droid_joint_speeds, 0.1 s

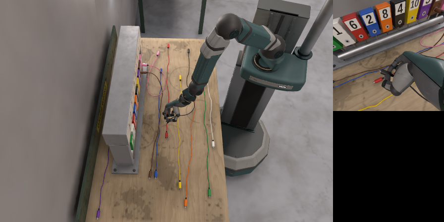R joints 50 47 122 -27 82, 426 -386 72, 73 5 -68, -32 -86 -41, 1, tips 17 36 106, 18 59 107, 6 45 63. Torso joints 703. Base. Camera 1139 -164 1340, -51 -17 -84, -32 95 0

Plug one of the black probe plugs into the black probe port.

[0.20, -0.09, -0.04, 0.26, 0.49, 1.00, 0.000, 0.000, 0.000, 0.000, 0.000, 0.000, 0.000, 0.000, 0.000, 0.000, 0.000, 0.000, 0.00]
